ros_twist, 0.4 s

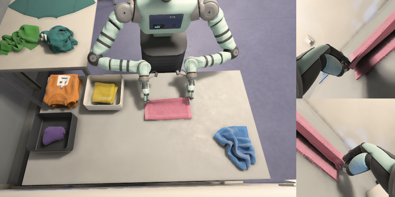R 507 -125 796, 47 0 -88, 88 1 47, 0, tips 13 36 102, 18 48 105, 4 49 104. L 497 131 796, 47 0 -88, -88 -1 -47, 0, tips 10 -40 101, 17 -45 104, 3 -46 104. Base. Camera 962 -99 1797, -42 -2 -91, 2 100 -3

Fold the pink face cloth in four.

right_twist: {linear: {x: -0.011, y: 0.001, z: -0.019}, angular: {x: 0.01, y: 0.02, z: 0.00}}
right_gripper: {position: 0.000}
right_thumb: {thumb_x: 0.000, thumb_y: 0.000, thumb_z: 0.000}
right_index: {index_x: 0.000, index_y: 0.000, index_z: 0.000}
right_middle: {middle_x: 0.000, middle_y: 0.000, middle_z: 0.000}
left_twist: {linear: {x: -0.017, y: 0.002, z: -0.026}, angular: {x: 0.01, y: 0.04, z: 0.00}}
left_gripper: {position: 0.000}
left_thumb: {thumb_x: 0.000, thumb_y: 0.000, thumb_z: 0.000}
left_index: {index_x: 0.000, index_y: 0.000, index_z: 0.000}
left_middle: {middle_x: 0.000, middle_y: 0.000, middle_z: 0.000}
cmd_vel: {linear: {x: 0.000, y: 0.000}, angular: {z: 0.000}}
